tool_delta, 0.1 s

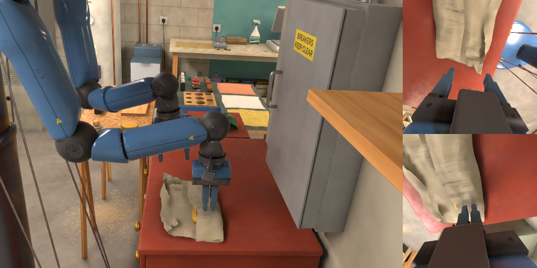R 55 552 805, 1 100 -1, 100 -1 5, 9. L -52 511 994, 14 99 1, -99 14 -5, 70. Base. Camera 1530, 2 40 92, 100 -6 0

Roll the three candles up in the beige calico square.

R504509509500500500491 L500500500 B500500500
